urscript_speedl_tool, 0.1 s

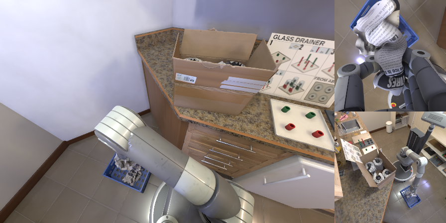R -281 933 286, -14 99 9, 92 9 39, 0, tips 0 -22 173, 30 -4 175, 0 1 177, -30 -7 173. Base. Camera 1460, 0 80 59, 100 0 0

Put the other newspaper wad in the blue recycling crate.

speedl(in_tool([-0.022, 0.007, 0.282, -0.06, -0.06, -0.14]), a=5)
rq_move(255)
set_thumb([0.000, 0.000, 0.000])
set_index([0.000, 0.000, 0.000])
set_middle([0.000, 0.000, 0.000])
set_ring([0.000, 0.000, 0.000])
set_base([0.000, 0.000, 0.00])
